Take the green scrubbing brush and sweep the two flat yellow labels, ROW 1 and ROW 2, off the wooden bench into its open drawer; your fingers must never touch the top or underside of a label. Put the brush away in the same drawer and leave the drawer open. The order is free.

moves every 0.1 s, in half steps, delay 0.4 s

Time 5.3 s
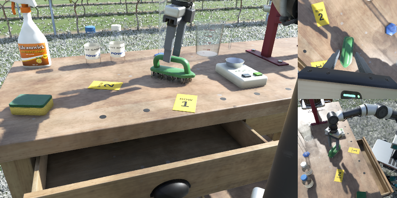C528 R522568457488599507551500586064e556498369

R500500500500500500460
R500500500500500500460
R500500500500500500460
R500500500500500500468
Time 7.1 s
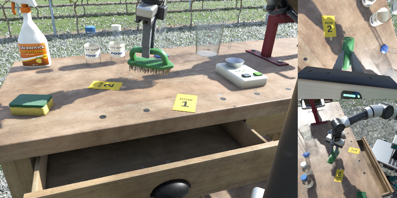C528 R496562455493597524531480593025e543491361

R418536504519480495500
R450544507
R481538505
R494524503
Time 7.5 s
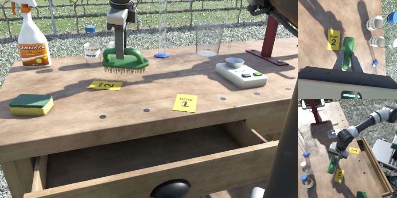C528 R476562454493593537514464592025e532492356

hold
hold
hold
R498504486498500500500
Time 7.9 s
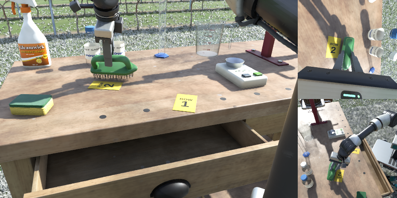C528 R470568455492591541509460591025e529495356

R496504468494500501500
R491504439488498502500
R488506417484494501500
R487506401482486501500
R487506393482478501500
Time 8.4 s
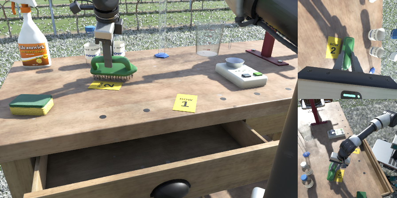C528 R469568454492591541509459591025e529494355

R493506390480470501500
R497506387480466499500
R500506386480466499500
R504506386479466498500
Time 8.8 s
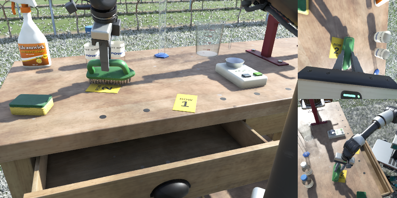C528 R468568442490593534505466594025e532484351

R511506386479466498500
R513506390479466496500
R519508397481472495500
R518506407483478497500
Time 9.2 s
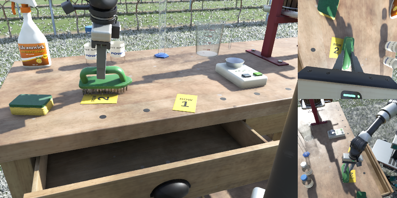C528 R467569424485596523488475596025e538476348

R520506419487486496500
R520506429
R519506436
R520504438
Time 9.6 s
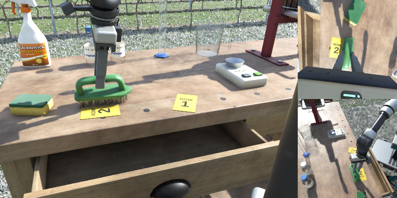C528 R469569407483598510472485595025e544470345

R518504438
R520500442
R528482465
R540462495
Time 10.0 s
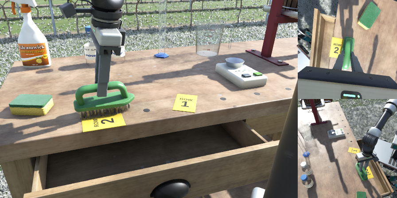C528 R472569396484599506467489594025e547465340

R559450538
R576456566
R590472588
R598486599
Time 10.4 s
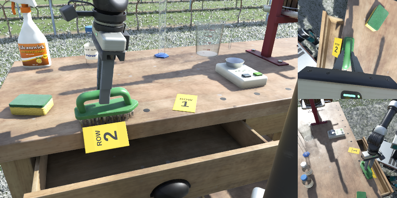C528 R475568388484599505467490594025e550460335

R603496600
R603498602
R605498601
R605500601
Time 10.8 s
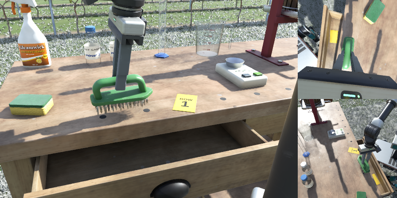C528 R487562398484599505467490594025e557460337

R605500601
R601504600
R587516592
R569532581
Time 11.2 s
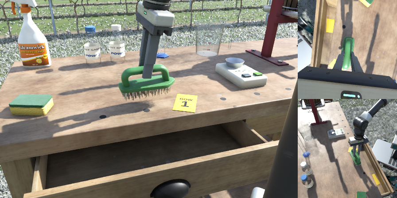C528 R504561414484599505467490594025e564464343

R543544558
R522546533
R506532513
hold
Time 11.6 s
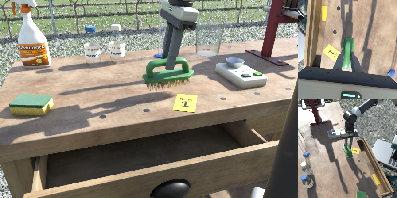C528 R519563430484599505467490594025e569470351

hold
R500504500
hold
hold
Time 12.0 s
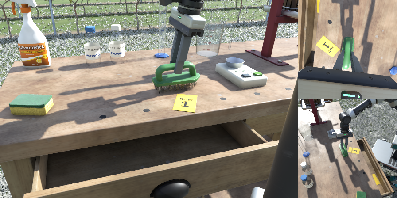C528 R523569435484599505467490594025e569474355

R504504487
R507504472
R515504449
R520504429
R524504419
R526504414
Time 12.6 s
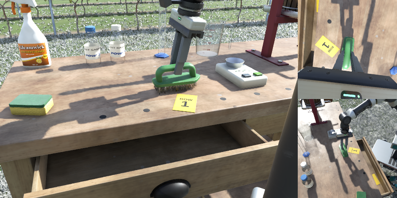C528 R524569434484599506467489594025e570473354

R523504421
R520504429
R519504436
R518504440
